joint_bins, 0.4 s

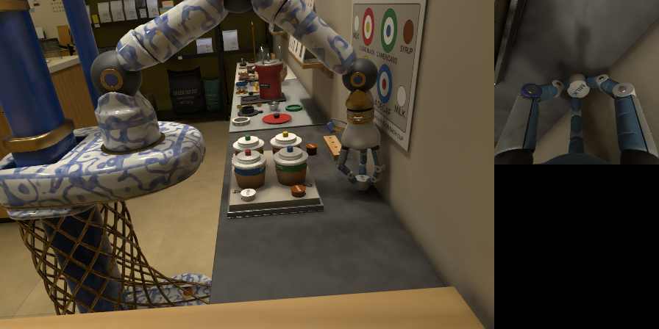R joints -6 57 -20 80 25 44 -29, 626 -65 39, 7 0 -100, 99 10 7, 30, tips 0 -20 146, 23 12 146, -21 11 146. Torso joints 529. Base. Camera 369 -808 453, -3 90 -43, 100 -1 -9

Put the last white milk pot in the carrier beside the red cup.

107 92 126 168 121 121 128 27 128 128 128 128 128 128 128 128 128 128 128 128 128
